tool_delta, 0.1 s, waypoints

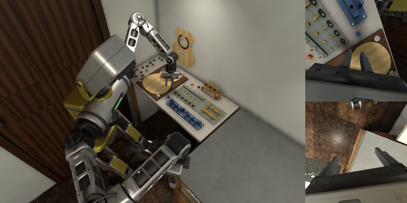R 37 728 265, 0 100 0, 31 0 95, 110. L 43 888 898, -10 99 -6, -99 -9 9, 25. Base. Camera 950, -6 76 65, 100 8 0

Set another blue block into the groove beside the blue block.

R500500500 L518500504504498479500 B500500500
